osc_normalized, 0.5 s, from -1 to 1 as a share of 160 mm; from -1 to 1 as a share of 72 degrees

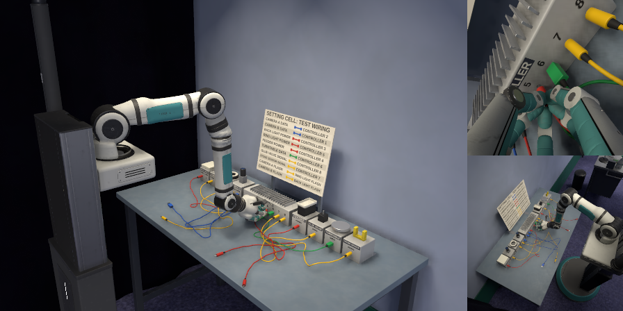R 674 -86 860, 87 9 -49, -49 37 -79, 7, tips 0 -9 145, 10 -3 146, 8 8 146, -8 11 146, -10 -2 145. Base. Camera -487 -1369 1748, 58 74 -34, 79 -62 0

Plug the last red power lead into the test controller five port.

[0.003, -0.001, 0.001, 0.000, 0.000, 0.000, 1.00, 0.000, -0.011, 0.005, 0.018, -0.006, 0.006, 0.013, 0.013, 0.012, -0.012, 0.013, 0.012, -0.017, -0.005, 0.011, 0.000, 0.000, 0.000]
